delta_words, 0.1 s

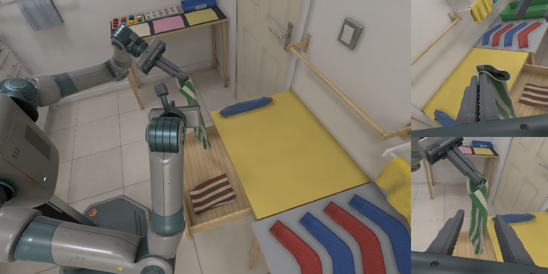R -117 481 535, 0 47 88, 100 0 0, 56. L -130 504 710, 80 46 -37, -53 28 -80, 3. Base. Camera 1641, -7 77 63, 100 9 0

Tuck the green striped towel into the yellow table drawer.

R left 2 cw 1 L near 1 ccw 3 tipleft 1 close 3 B500500500
